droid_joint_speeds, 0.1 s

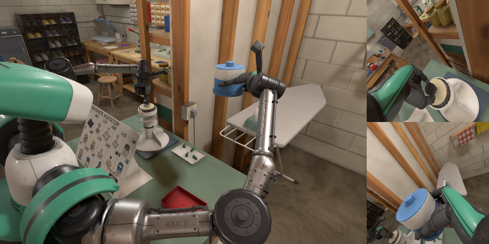R joints 104 53 -68 81 113 -49 56, 624 -152 484, 7 93 -37, 100 -9 -2, 91, tips 14 -11 123, 21 96 126, 4 95 126, -13 93 122, -28 94 107. L joints 132 42 -122 84 79 -92 99, 588 327 270, 0 0 -100, -42 -91 0, 19, tips 15 -23 124, 15 -70 126, 6 -44 63, -10 -42 56, -22 -41 51. Torso joints 255. Base. Camera -12 -541 738, 61 61 -50, 71 -71 0

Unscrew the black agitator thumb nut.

[0.03, 0.00, 0.00, 0.01, -0.01, -0.02, 0.03, 0.21, 0.000, 0.000, 0.000, 0.000, 0.000, 0.000, 0.000, 0.000, 0.000, 0.000, 0.000, 0.000, 0.000, 0.000, 0.000, 0.20, 0.72, 0.03, 0.53, -0.08, 1.03, -1.77, 0.77, -0.003, 0.010, 0.001, -0.004, -0.013, 0.000, 0.000, 0.000, 0.000, 0.000, 0.000, 0.000, 0.000, 0.000, 0.000, -0.009, 0.000, 0.000, 0.00]
